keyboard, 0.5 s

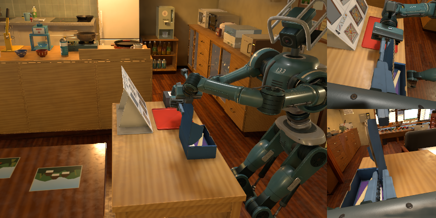R 120 608 1362, 14 18 -97, -98 -10 -16, 7. L 113 513 1294, -8 66 75, 99 1 10, 0. Base. Camera 847, 1 40 92, 100 -3 0

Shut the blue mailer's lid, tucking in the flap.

R> x2 L> d1 w25
